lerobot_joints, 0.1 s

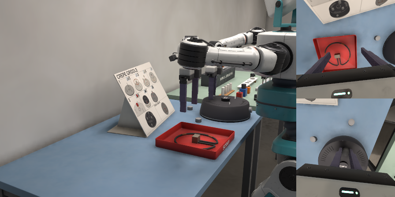R joints 100 33 -103 104 -84 81 -121, 438 -119 92, 0 0 -100, 19 -98 0, 29. L joints 101 62 -95 125 98 -91 73, 364 247 138, 0 0 -100, 18 -98 0, 128. Torso joints 332. Base. Camera -293 1393 502, 59 -77 -25, -79 -61 0
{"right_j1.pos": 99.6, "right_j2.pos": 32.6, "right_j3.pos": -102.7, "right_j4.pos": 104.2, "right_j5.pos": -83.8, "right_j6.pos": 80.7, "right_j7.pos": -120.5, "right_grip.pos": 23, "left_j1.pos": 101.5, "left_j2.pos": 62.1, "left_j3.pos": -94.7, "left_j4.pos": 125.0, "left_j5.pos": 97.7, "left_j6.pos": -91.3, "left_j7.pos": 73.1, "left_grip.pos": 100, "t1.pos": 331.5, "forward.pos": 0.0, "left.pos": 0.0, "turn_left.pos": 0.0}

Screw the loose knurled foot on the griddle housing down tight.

{"right_j1.pos": 100.8, "right_j2.pos": 32.2, "right_j3.pos": -104.2, "right_j4.pos": 104.3, "right_j5.pos": -83.1, "right_j6.pos": 79.6, "right_j7.pos": -92.8, "right_grip.pos": 0, "left_j1.pos": 101.5, "left_j2.pos": 62.1, "left_j3.pos": -94.7, "left_j4.pos": 124.9, "left_j5.pos": 97.8, "left_j6.pos": -91.4, "left_j7.pos": 73.1, "left_grip.pos": 100, "t1.pos": 331.2, "forward.pos": 0.0, "left.pos": 0.0, "turn_left.pos": 0.0}
